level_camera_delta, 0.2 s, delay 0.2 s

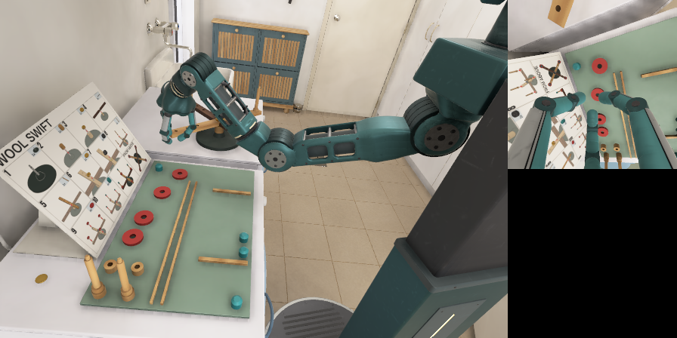R -181 443 738, -15 99 7, 67 16 -73, 25, tips 0 -21 152, 18 10 153, -18 10 152. Base. Camera 621, 7 58 81, 99 -12 0

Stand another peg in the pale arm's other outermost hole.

R499500496500500500501t500500500i499500499m500500500 B500500615
